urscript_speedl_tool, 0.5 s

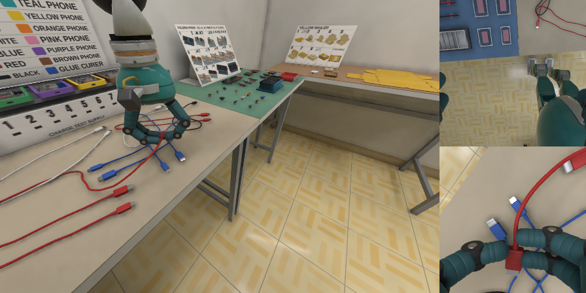R -120 189 253, 1 100 -1, -99 1 -13, 7, tips 0 -12 129, 12 11 130, -12 14 130. L -401 -237 -157, 0 100 0, 70 0 72, 126, tips 0 75 145, 12 -74 147, -12 -74 147. Base. Head -46 39. Camera 253, 0 63 78, 100 0 0

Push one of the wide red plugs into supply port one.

speedl(in_tool([0.000, 0.000, 0.000, -0.02, 0.00, 0.00]), a=5) # right
rq_move(255) # right
set_thumb([0.000, 0.000, 0.000]) # right
set_index([0.000, 0.000, 0.000]) # right
set_middle([0.000, 0.000, 0.000]) # right
speedl(in_tool([0.000, 0.000, 0.000, 0.00, 0.00, 0.00]), a=5) # left
rq_move(0) # left
set_thumb([0.000, 0.000, 0.000]) # left
set_index([0.000, 0.000, 0.000]) # left
set_middle([0.000, 0.000, 0.000]) # left
set_base([0.059, -0.039, 0.496])
set_head([0.00, 0.00])
